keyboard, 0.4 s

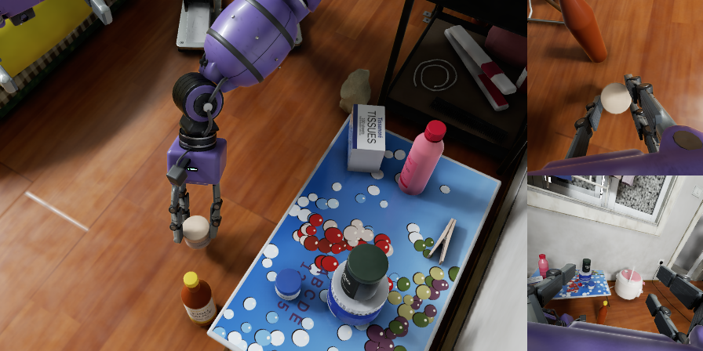R -251 466 462, 64 11 -76, -76 -1 -65, 128. L -131 895 429, -7 85 -52, -99 0 13, 46. Camera 964, -1 86 51, 100 1 0

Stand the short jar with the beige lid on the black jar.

L> d35 r82 s10 q12 x8
